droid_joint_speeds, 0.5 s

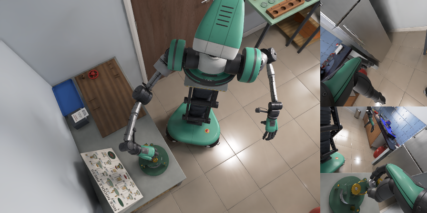R joints 59 34 -33 54 84 -101 -84, 543 -275 290, 0 0 -100, -8 100 0, 29, tips 15 24 124, 24 69 125, 6 69 125, -10 40 66, -22 39 59. L joints -57 25 36 126 43 -46 0, 227 442 120, -2 -1 -100, -98 -18 2, 96, tips 15 12 123, 21 -101 126, 4 -106 126, -13 -107 122, -28 -104 102. Torso joints 439. Base. Camera 767 -99 1609, -37 -12 -92, -19 98 -5

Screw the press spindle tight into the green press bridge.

[-0.36, 0.22, 0.19, 0.57, -0.08, 0.45, 0.86, 0.93, 0.002, 0.022, -0.008, -0.002, -0.006, -0.004, 0.000, -0.006, -0.004, 0.000, 0.001, -0.007, 0.003, 0.000, -0.007, 0.01, 0.00, 0.00, 0.00, 0.00, 0.00, 0.00, 0.00, 0.000, 0.000, 0.000, 0.000, 0.000, 0.000, 0.000, 0.000, 0.000, 0.000, 0.000, 0.000, 0.000, 0.000, 0.000, 0.000, 0.000, 0.000, 0.000]
